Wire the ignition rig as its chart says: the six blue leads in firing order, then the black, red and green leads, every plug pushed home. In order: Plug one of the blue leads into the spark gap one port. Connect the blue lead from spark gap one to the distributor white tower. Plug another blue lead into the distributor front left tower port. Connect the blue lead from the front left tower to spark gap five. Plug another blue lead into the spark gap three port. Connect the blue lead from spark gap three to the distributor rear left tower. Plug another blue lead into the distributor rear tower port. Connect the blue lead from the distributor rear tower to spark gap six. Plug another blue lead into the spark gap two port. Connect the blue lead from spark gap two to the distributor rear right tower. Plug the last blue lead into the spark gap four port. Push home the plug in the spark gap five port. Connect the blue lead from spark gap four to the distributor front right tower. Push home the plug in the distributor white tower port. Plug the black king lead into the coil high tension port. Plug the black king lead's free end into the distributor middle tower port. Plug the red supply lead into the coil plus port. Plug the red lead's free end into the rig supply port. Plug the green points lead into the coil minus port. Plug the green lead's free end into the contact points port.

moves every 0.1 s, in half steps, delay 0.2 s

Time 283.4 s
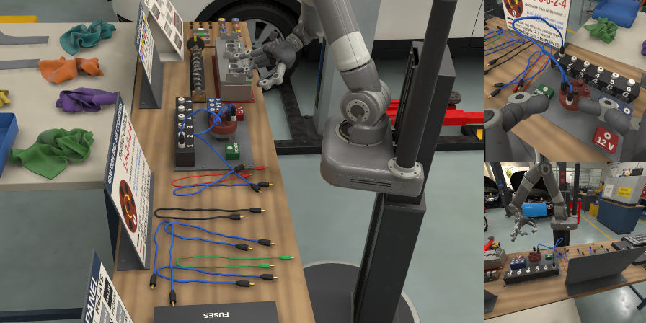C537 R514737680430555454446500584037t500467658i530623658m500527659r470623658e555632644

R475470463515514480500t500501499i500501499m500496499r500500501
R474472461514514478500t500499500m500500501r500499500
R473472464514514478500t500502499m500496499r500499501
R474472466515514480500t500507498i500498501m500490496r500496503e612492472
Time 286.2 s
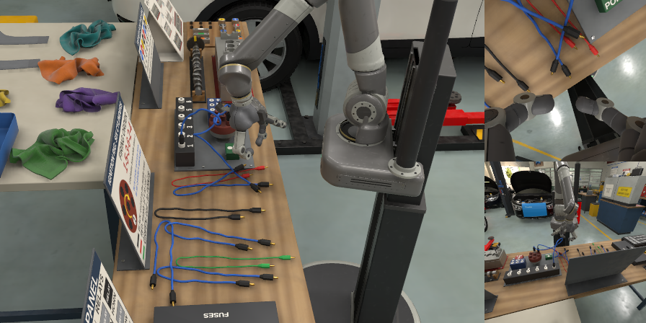C537 R516758607526597503555483582028t500473658i530625657m500525660r470623659e570620615

R502544495497510497500
R501524497
R502510499
hold
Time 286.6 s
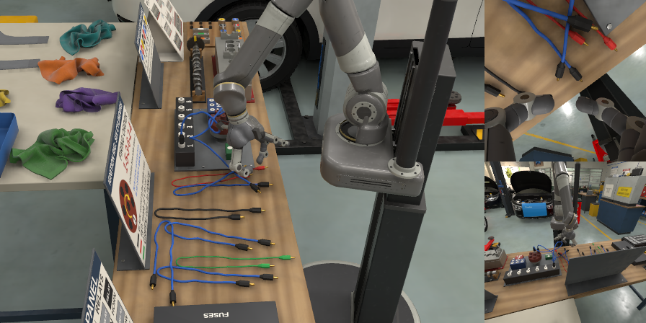C537 R517771605531595497563482576028t500473658i530625657m500525660r470623659e554626619

hold
hold
hold
R499508503494502496500
R499518503489504490500
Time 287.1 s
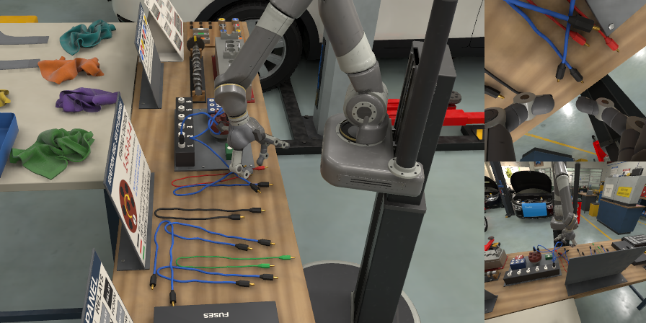C537 R517772604530595497563483576028t500473658i530625657m500525660r470623659e554626619

R496528506482506484500
R497538508478506479500
R499544507475508478500
R499544507475508478500
